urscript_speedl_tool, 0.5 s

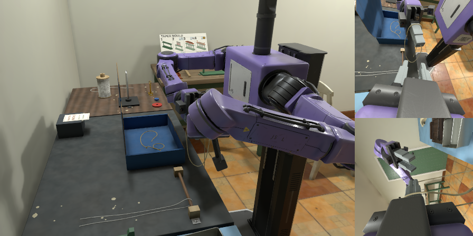R 78 339 729, 38 6 -92, -2 100 5, 0. L 71 340 642, 2 61 79, 100 -4 0, 32. Base. Camera 626, 0 42 91, 100 0 0

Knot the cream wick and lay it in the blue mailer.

speedl(in_tool([0.000, 0.000, 0.000, 0.00, 0.00, 0.00]), a=5) # right
rq_move(255) # right
speedl(in_tool([-0.047, -0.043, 0.025, -0.42, 0.45, 0.26]), a=5) # left
rq_move(168) # left
set_base([0.000, 0.000, 0.000])
